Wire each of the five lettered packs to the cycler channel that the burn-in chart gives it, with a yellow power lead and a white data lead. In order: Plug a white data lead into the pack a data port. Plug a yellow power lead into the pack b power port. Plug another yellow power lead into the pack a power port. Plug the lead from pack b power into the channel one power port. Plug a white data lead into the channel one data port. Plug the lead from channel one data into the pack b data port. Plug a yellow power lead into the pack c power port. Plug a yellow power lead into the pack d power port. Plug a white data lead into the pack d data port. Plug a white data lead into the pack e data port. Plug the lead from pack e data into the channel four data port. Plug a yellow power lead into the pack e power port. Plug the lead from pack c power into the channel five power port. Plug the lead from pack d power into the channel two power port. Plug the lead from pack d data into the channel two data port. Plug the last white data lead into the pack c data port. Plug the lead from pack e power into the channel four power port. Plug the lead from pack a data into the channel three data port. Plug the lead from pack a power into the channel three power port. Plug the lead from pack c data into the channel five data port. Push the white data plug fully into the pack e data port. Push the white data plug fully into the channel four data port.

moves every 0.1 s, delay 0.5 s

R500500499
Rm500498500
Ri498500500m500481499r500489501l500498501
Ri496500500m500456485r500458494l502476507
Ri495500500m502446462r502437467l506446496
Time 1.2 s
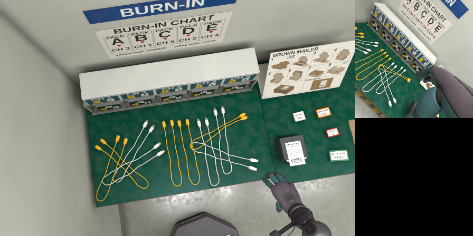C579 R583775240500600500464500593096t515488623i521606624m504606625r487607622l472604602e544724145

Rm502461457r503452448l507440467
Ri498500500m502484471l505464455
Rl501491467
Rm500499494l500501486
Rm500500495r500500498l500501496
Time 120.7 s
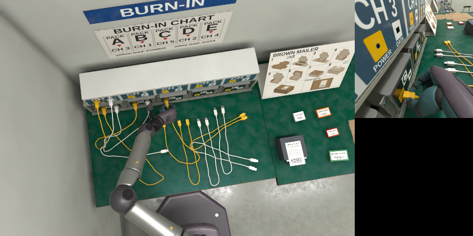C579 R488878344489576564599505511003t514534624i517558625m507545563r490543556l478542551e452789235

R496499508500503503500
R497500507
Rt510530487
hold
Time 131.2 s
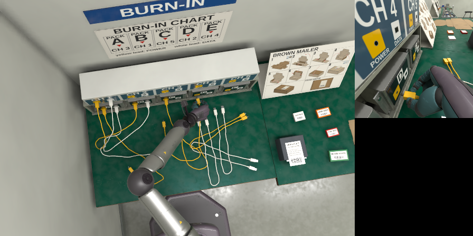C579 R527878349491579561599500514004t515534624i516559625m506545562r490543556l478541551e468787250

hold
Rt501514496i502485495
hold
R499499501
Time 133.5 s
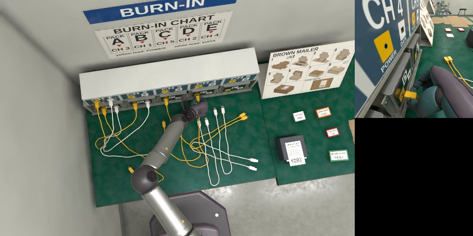C579 R527878352492579560600503509003t515534624i516559625m506545562r490543556l478541551e471786252

R497499503500502502500t504530487i506471486r499500500
R496499505500503503500i505470485
R495499507500504505500
R495499507500504505500
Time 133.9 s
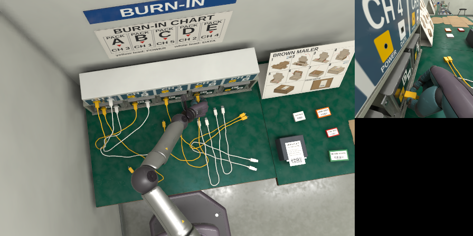C579 R527878352492579560600503509003t515534624i516559625m506545562r490543556l478541551e471786252

R495499509500504504500t506529487
R495499509
R495499509501501502500
hold
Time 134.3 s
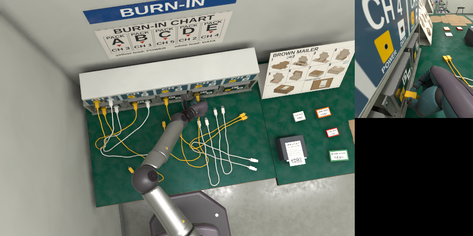C579 R526878352493580560600505506002t514535623i516559625m506545563r490543556l478541551e472785253

hold
hold
R495500506501500502500t510528488m500500499
R495500507501502503500
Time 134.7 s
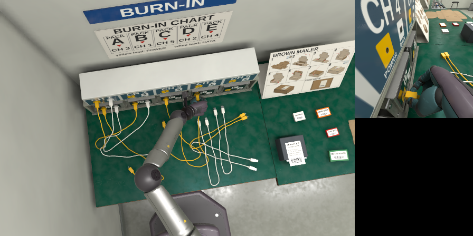C579 R526877353493580560600509500002t512536623i516560625m506545563r490543556l478541551e474785254

R495500508501503504500
R495500508501503504500t507528487
hold
R495501509
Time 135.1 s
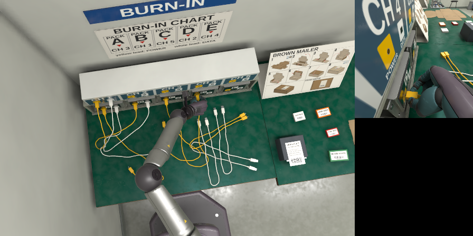C579 R526877353493580560599510499001t511536623i516560625m506545563r490543556l478541551e474785254

R496501507501498500500
R496500506501496499500
hold
R495500506501497499500
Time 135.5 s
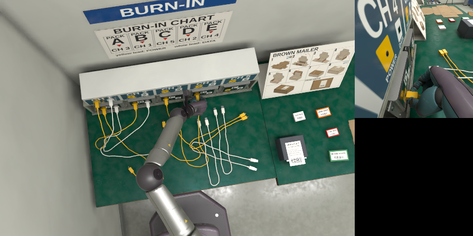C579 R526877354493580560599514494001t511537623i515560626m506545562r490543556l478541551e476784255

hold
hold
R498500503501499500500t507520492i505475489
R501499500500500501500t502507498i501491497
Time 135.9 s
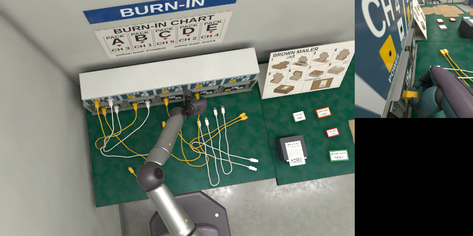C579 R526878355492580560599513496001t510537622i515561626m506545562r490543556l478541551e476785255

Rt500499500i500501500
R501498498t500497500i500503500
R502494491t500495500i499504500
R503487481t503492501i500505500m500499505r500500503l500500503
R505479470t504494501i500503499m500499504r500499504l500499503
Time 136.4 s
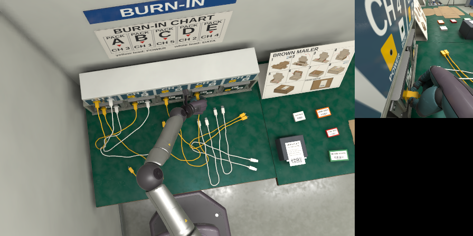C579 R526878355493580560599512496001t510537622i515561626m506545562r490543556l478541551e475785255

R508475460500500499500t504496501m500499507r500498507l501498506
R513479450501497498500i500499500m500500504
R519487442502493496500r500501503l500500503
R525500438503489495500m500500502r500500502l500500502
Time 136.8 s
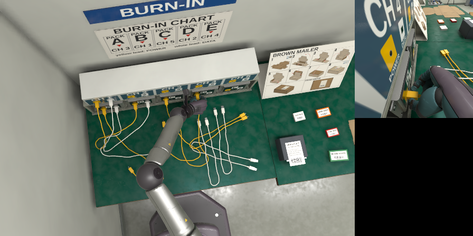C579 R526877353492580560599513496008t510532623i515565626m506545562r490543556l478541551e474782253

R528510439504487494500m500500502
R528518445504487494500m500500502r500499502e480527495
R525522454504489494500m500500502l501500501e481539500
R516525473502492496500m500500502e485542503
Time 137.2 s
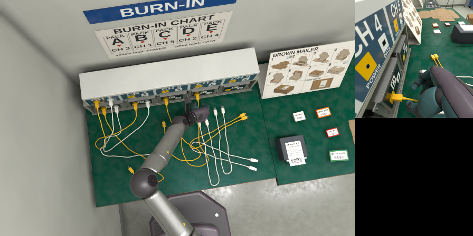C579 R529869339492579560599511499013t514527624i515568625m507544569r490541563l479539557e469771245

R508524491m500500502e492536505
R502518501501498499500e498523505
R501509501e499511502
Re500503501
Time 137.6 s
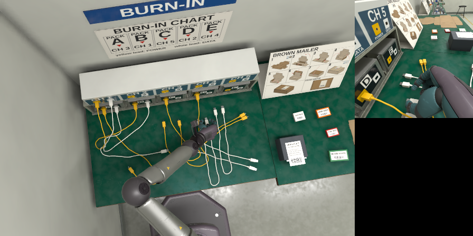C579 R538873318488577562599503514013t514527624i515567626m507543571r490541565l478539559e462777242

hold
hold
R500506506498501500500
R498512512497501500500
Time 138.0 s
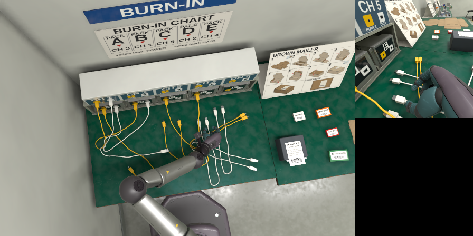C579 R541880314487577563598500520013t514527624i515567626m507543574r490540566l479539560e460787243

R497517516496501499500
R497519517496500499500t500504501i500495500
R498518514
R499515511t500504500i500494500
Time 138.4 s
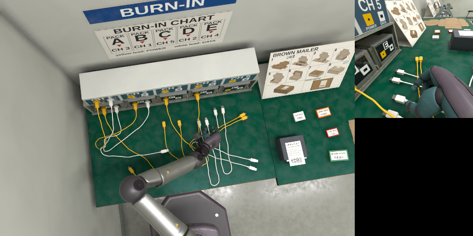C579 R541881314487576563598500520013t514527624i515567626m507543574r490540566l479539560e460787244

R499509505t501506500i501494500
R500503502i501494500
Rt500501499i500497499
Rt501506497i501492497m500500499r500500499l500500499
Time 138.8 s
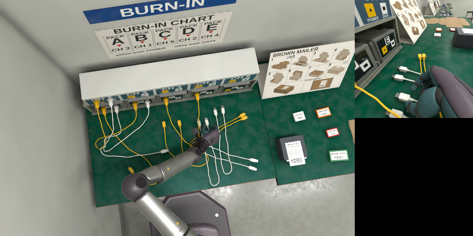C579 R540887320489579560598500519010t514529625i515564626m507543574r490540566l479539560e463791247

Rt501512496i502487495m500500497r500500497l500500497
Rt502516495i503486495
Rm500500497r500500497l501500497
R501498499i502486495m500500497r500500497
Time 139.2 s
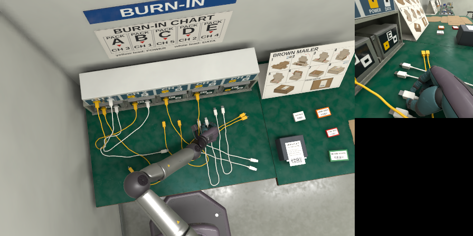C579 R539890322489580559598500519004t515532625i516560626m507543574r490540566l479539560e463793247

R501490500m500500497l501501498
R501479500m500500497r500500497l500500498
R502466503501501500500
R504460509501501501500m500500497r500501497l500500498
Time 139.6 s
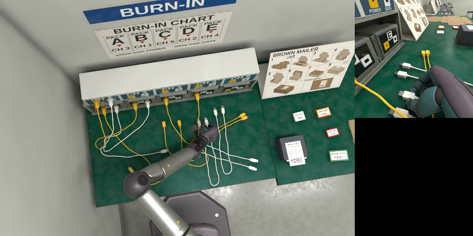C579 R539890322489580559598500519003t515533624i517558625m507543571r490540563l479539557e463793247

R508466527502501501500
R513478544503502501500m500500497r500501498l500501498
R514492553503502500500
R511501551503502500500
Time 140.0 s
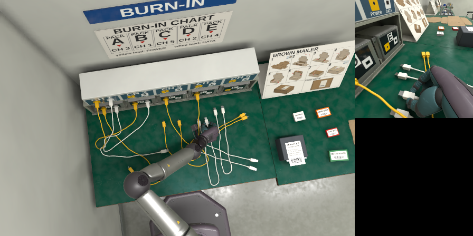C579 R539886322489580559598500519003t515533624i516558625m507544567r490540560l479540554e464787247

R506507541m500501499r500501499l500501499
R501508531
R500506517
hold
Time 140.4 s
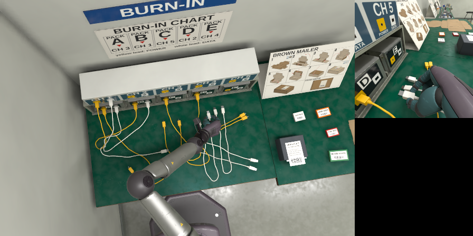C579 R542875333489578562599500517003t515533624i516558625m507544564r490541557l478540552e472780251

hold
hold
hold
hold
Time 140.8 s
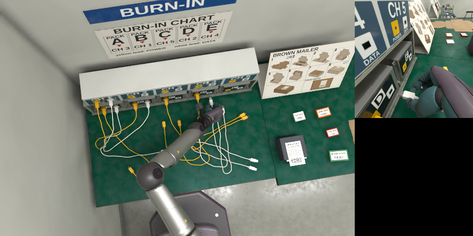C579 R544877348490577563599500516004t515533624i516558625m507545563r490542556l478541551e477786256

hold
hold
hold
hold
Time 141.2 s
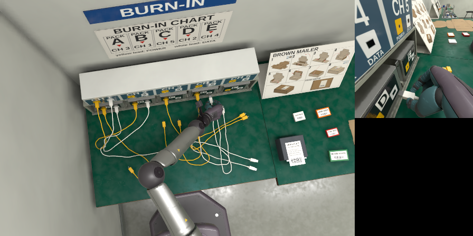C579 R544878348490577563599500516004t515533624i516558625m507545563r490542556l478542551e477787256

hold
hold
hold
R499500504498502500500
R498499507495503500500
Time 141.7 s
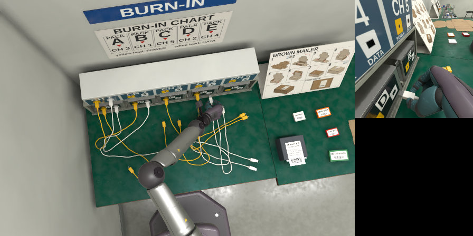C579 R544878348490577563599500516004t515533624i516558625m507545563r490542556l478542551e477787256

R498499509
R499498508497501500500
R498499506499501500500e507498503
R498499507500502501500e507498503
R498499506500503502500e508499504
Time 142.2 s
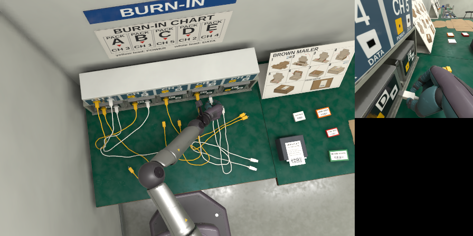C579 R544878350491578562599500514004t515533624i516558625m507545563r490542556l478542551e477786256

R498499507500503503500e507499503
hold
R498498504
hold
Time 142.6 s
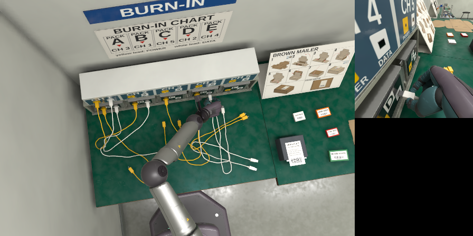C579 R543878352492580560599501512004t515533624i516558625m507545563r490542556l478542551e480785257

hold
hold
Rt504518494i503482493r499501500
Rt505527489i505473487m500500501l501500501
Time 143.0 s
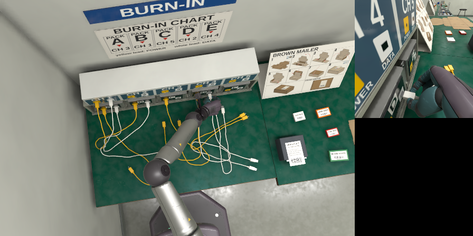C579 R543878354492580560600503509004t514533624i516559625m507545563r490542556l478542551e482785258

R498499503500501501500t506530487i506470485
R497499505500502502500t506531487
R496499507500503503500m500500499
R496499509500503503500i506469484l500500499
R495499510
R495499510501501502500
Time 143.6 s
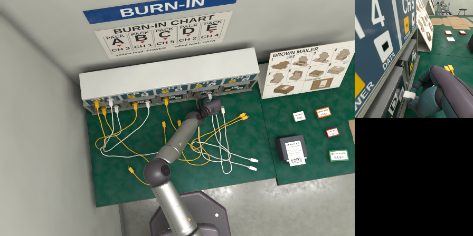C579 R543877354492580560600503509003t514534624i516558625m507545563r490543556l478542551e482784258

R494499509
hold
Rt509529487
R496499505501499501500
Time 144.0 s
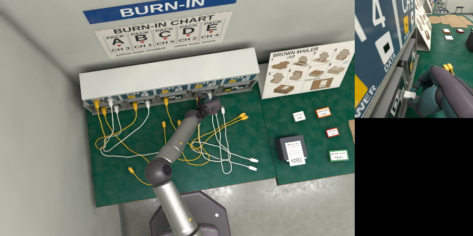C579 R542877355493580559600506504002t512535624i516559625m507545563r489543556l478542551e484784259

hold
hold
hold
Rt510529487i506470485
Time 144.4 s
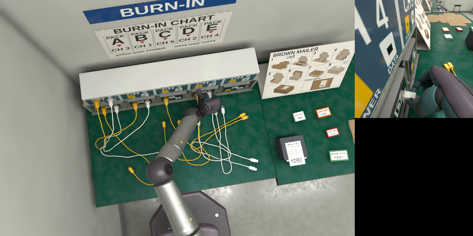C579 R542877356493580559600507503002t512535624i516559625m507545563r489543556l478542551e484784259

Rt507521492i504478491
R498499503501500500500t502506498i501493498
R500499500t500499500i500501500
R501499500t500496500i500503500
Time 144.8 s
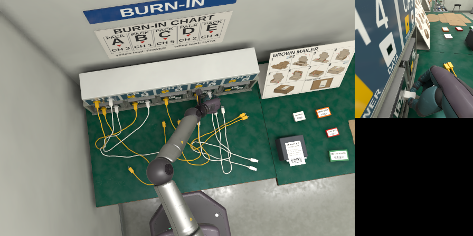C579 R542877356493580559600507503002t512535624i516559625m507545563r489543556l478542551e485784259

R501497497t501494500i500504499m500500501
R502490491t503493500i500505499m500500502r500500503l500499501
R504483482t503495501m499499507r500498506l501498505
R511479471501499499500t502498501r500499504l501499504
R519482462502497498500m500501505r501498504l501499506
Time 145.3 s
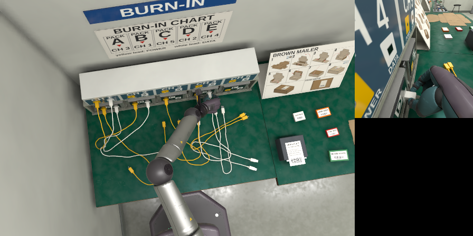C579 R542877356493580559600507503004t511534623i515562626m507545563r489543556l478542551e484784259

R531492453503496497500m500501504r501498504
R538504450504495497500m500500502l500499504
R541513452504495497500m500500502r500500502l500500502
R536518461503496497500m500500502
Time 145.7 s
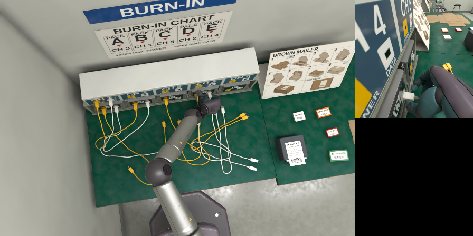C579 R543874353493580560600507503014t514527624i515567625m506544567r490542561l478540554e482779257

R524522478502497498500
R513523493r500500501e499530508
R505517501m500499501e498523505
Re498512502
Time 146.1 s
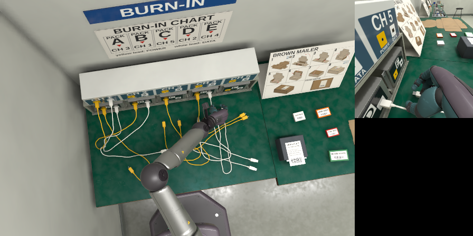C579 R553872337493578562600503508014t514527624i515567625m506544572r491540565l479539559e480777255

hold
hold
hold
R499505505498500499500
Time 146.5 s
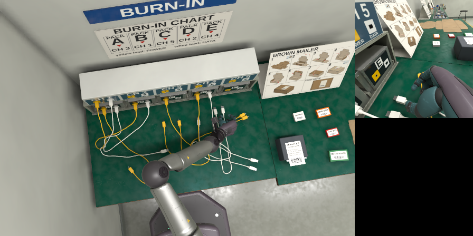C579 R562879330492577564599500512014t514527624i515567625m506544573r490540566l479539560e480786257

R499511511496500499500
R498518516495500499500
R498520517496501499500t501505500i500497501
R499518514
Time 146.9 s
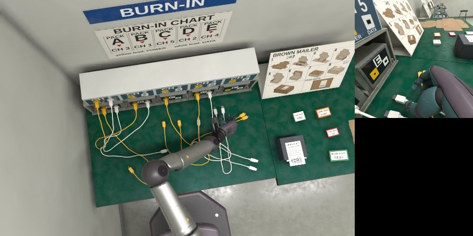C579 R562881330492576564599500512014t514527624i515567625m507543574r490540566l479539560e480786258

R499514511499500500500t501505500i500496500
R500508506t500505500i500493500
Rt500504500
Rt500505500i501494500
